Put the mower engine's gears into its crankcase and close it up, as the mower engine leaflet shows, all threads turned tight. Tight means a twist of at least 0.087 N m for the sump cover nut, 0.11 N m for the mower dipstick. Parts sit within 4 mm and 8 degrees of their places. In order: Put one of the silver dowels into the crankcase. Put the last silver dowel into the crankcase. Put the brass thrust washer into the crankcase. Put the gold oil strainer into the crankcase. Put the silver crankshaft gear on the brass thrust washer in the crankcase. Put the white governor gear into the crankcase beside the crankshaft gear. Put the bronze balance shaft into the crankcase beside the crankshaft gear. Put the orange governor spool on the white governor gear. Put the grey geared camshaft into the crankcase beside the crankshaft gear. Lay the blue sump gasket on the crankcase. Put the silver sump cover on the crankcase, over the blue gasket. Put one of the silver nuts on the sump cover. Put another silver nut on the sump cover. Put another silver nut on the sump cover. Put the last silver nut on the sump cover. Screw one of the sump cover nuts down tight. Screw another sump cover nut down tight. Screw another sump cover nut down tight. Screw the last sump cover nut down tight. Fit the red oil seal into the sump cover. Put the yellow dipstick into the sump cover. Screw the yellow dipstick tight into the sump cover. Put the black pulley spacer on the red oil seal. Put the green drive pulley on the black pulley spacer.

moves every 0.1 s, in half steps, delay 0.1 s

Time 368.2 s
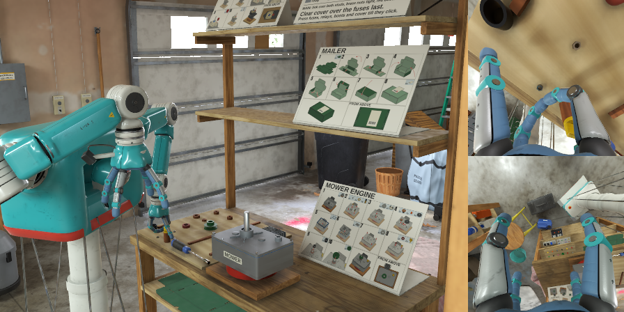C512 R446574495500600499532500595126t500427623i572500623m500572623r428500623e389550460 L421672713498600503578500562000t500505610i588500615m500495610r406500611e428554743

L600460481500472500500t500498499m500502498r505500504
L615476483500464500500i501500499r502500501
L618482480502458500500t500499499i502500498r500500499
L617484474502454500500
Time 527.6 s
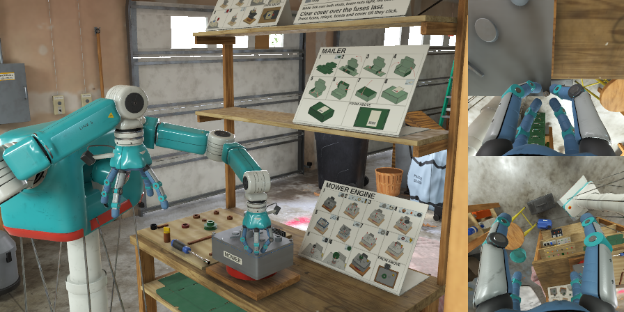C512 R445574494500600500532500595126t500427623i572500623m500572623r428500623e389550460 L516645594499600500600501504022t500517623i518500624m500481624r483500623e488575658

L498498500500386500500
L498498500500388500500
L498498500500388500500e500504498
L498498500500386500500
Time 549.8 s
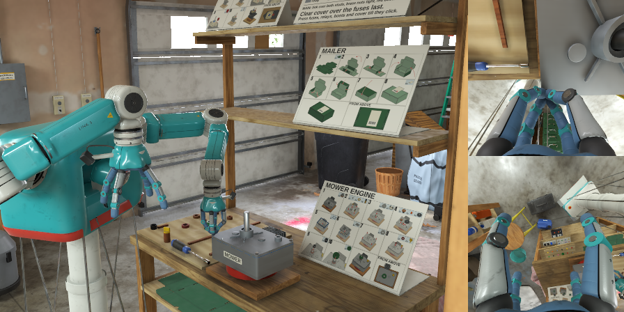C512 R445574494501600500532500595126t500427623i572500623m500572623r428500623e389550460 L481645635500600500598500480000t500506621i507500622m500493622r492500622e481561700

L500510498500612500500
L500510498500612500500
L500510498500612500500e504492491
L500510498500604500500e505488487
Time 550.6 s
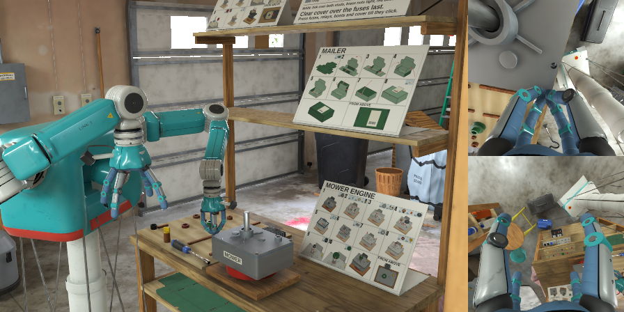C512 R445574494500600500532500595126t500427623i572500623m500572623r428500623e389550460 L481645635501600501514501401000t500506621i507500622m500493622r492500622e482557698

hold
Lt500497497i491500494m500509494r509500494
Lt500505500i502500499m500498499r499500499
Lt500510502i509500501m500491501r492500501
Lt500510503i510500502m500490502r491500502
Lt500507502i511500503m500489503r490500503
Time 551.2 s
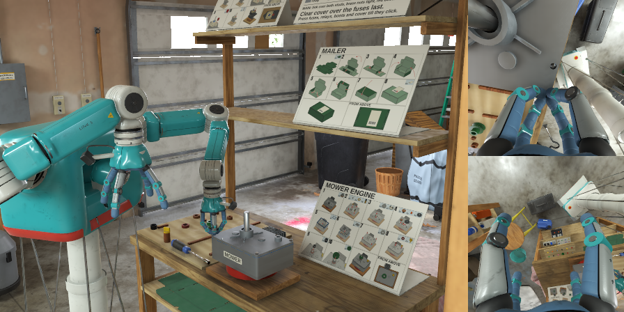C512 R445574494500600500532500595126t500427623i572500623m500572623r428500623e389550460 L481646634500600501514501401008t500512622i510500621m500491621r490500621e482557698

Li506500502m500492502
Lt500504501i504500501m500494501r498500500
L500500502500492500500m500497501
L500494502500452502500t500503501m500501500
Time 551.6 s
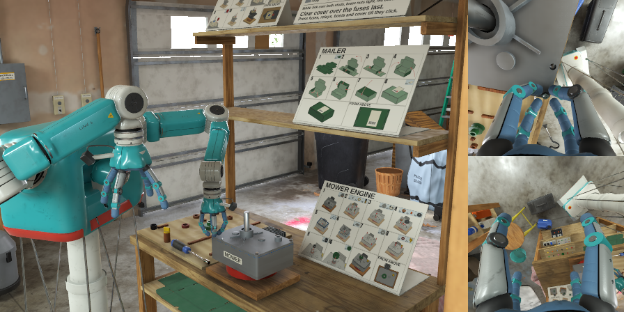C512 R445574494500600500532500595126t500427623i572500623m500572623r428500623e389550460 L481646634500600500515500401020t500515623i516500623m500481624r483500623e482557698

L500488502500406502500t500503501i503500501
L498488500500386500500t500501500i501500500
L496492501500382500500t500499500i499500500
L498496500500382500500
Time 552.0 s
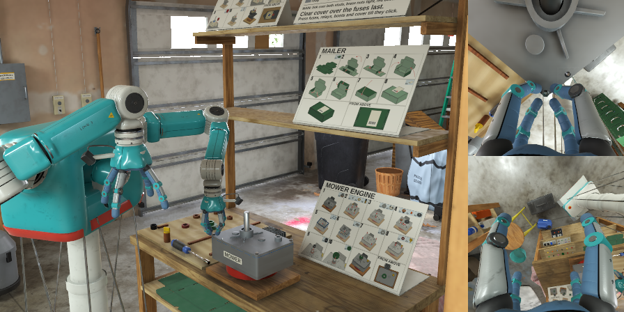C512 R445574494500600500532500595126t500427623i572500623m500572623r428500623e389550460 L481645634499600501574501433022t500518623i518500623m500483624r483500623e482559699

L500498500500382500500e499508504
L500498500500382500500
L498498500500382500500
L498498500500382500500
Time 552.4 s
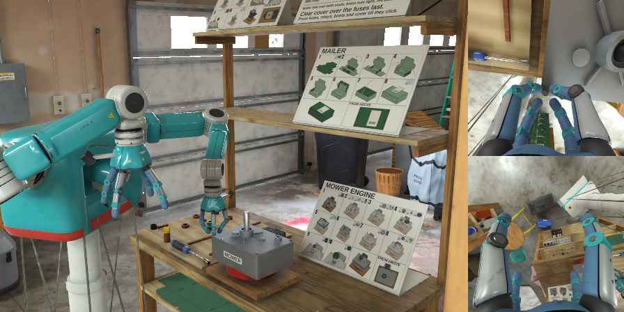C512 R445574494500600500532500595126t500427623i572500623m500572623r428500623e389550460 L481644634499600501599501515020t500517623i517500623m500483623r483500623e481561700

L498498500500380500500
L498498502500382500500
L498498500500382500500e497512507
L498498500500382500500
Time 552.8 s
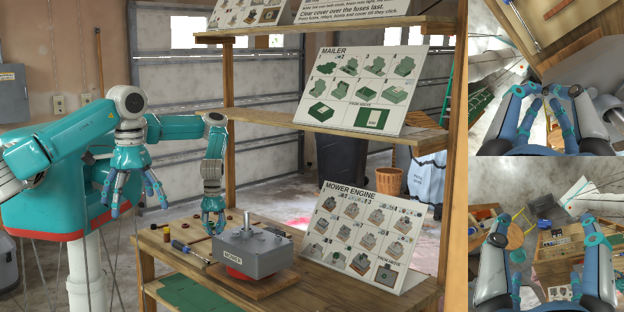C512 R445574494500600500532500595126t500427623i572500623m500572623r428500623e389550460 L481645635499600501550500587020t500517623i517500623m500483623r483500623e480565702

L498498500500382500500
L498498500500382500500e497510507
L500498500500380500500
L500498500500380500500
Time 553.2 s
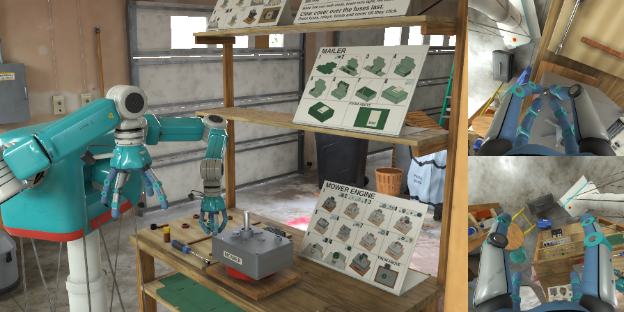C512 R445574494500600500532500595126t500427623i572500623m500572623r428500623e389550460 L481644634500600501464499593020t500517623i517500623m500483623r483500623e480567703

L498498500498382500500
L498496500498382500500e496510503
L498498502500382500500
L498498500500382500500
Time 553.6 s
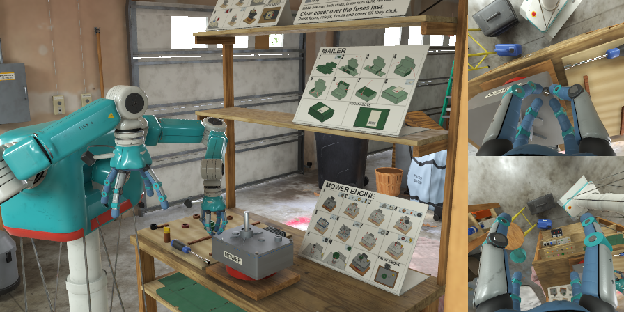C512 R445574494500600500532500595126t500427623i572500623m500572623r428500623e389550460 L481644634499600500405499530020t500517623i517500623m500483623r483500623e479570704

L498498500500382500500
L498498500500382500500
L498498500500380500500e496514503
L498502500500382500500
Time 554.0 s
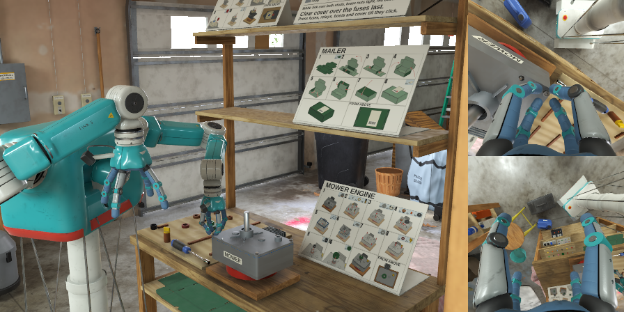C512 R445574494500600500532500595126t500427623i572500623m500572623r428500623e389550460 L481645634499600501417500444020t500517623i517500623m500483623r483500623e478574705

L500504500500390500500
L498504500500430500500
L498500500
hold
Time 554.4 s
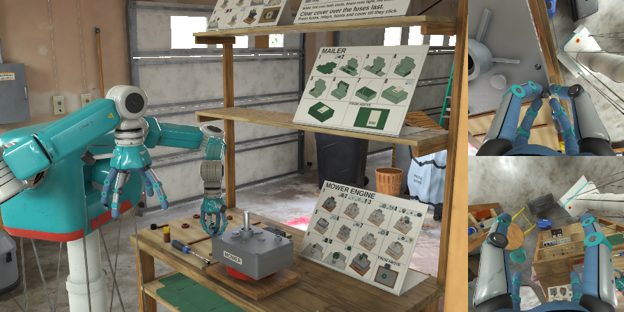C512 R445574494500600500532500595126t500427623i572500623m500572623r428500623e389550460 L481646634499600501467501406020t500517623i517500623m500483623r483500623e477578705

L498496500500500498500
hold
hold
Lt500495500i496500500m500505500r504500500
Li495500500m500506500
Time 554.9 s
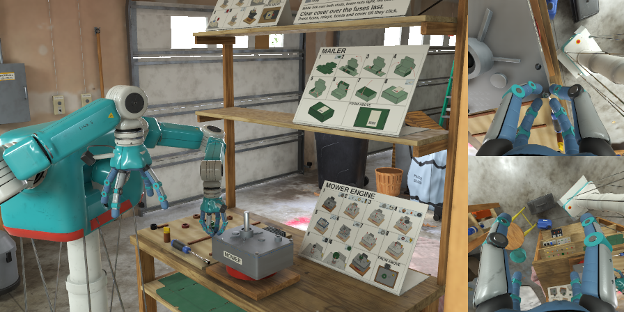C512 R445574494500600500532500595126t500427623i572500623m500572623r428500623e389550460 L481646634500600501467501406020t500517623i517500623m500483623r483500623e477578705

Lt500495500i495500500r504500501
Lt500494500i494500500m500506499r505500500
Lt500495500i494500500m500506500r505500500
Li494500500m500506500r506500500
